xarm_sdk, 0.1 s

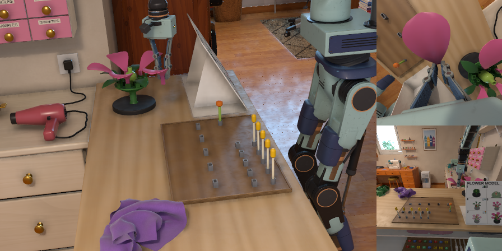R 608 75 959, 0 2 -100, 94 -34 0, 12. Base. Camera 650 1708 1527, -6 -90 -42, -99 10 -7
arm.set_servo_cartesian([608.5, 74.5, 959.3, -179.8, -1.2, 69.9])
arm.set_gripper_position(73)
base.move(0.0, 0.0, 0.0)

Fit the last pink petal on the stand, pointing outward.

arm.set_servo_cartesian([629.9, 46.5, 963.2, -180.2, -1.7, 90.8])
arm.set_gripper_position(0)
base.move(-0.1, -0.1, 0.0)
